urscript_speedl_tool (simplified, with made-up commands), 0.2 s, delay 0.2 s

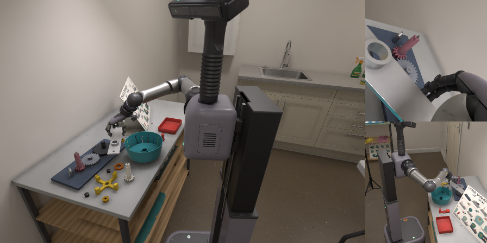R -310 538 852, -1 100 1, -99 -1 -17, 45, tips 12 11 105, 21 69 105, 5 69 105, -8 36 47. Base. Camera 688, 2 47 88, 100 -3 0

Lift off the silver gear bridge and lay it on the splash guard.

speedl(in_tool([0.022, -0.157, -0.005, 0.02, 0.01, -0.69]), a=5)
rq_move(160)
set_thumb([0.000, 0.000, 0.000])
set_index([0.000, 0.000, 0.000])
set_middle([0.000, 0.000, 0.000])
set_ring([0.000, 0.000, 0.000])
set_base([0.000, 0.000, 0.00])
